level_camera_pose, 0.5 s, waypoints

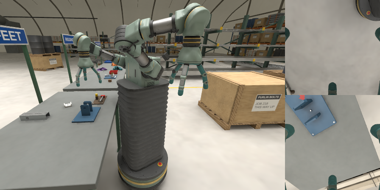R -347 227 813, 0 100 0, 56 0 -83, 134, tips 0 -75 147, 65 38 147, -65 38 147. L 175 158 506, 0 100 0, -52 0 85, 142, tips 0 82 147, 71 -41 147, -71 -41 147. Base. Camera 516, 0 37 93, 100 -1 0
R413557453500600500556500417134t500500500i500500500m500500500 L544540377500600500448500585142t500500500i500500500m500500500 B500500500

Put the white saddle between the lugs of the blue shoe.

R391573472497600502589504454098t500514500i481489499m519489499 L544539377
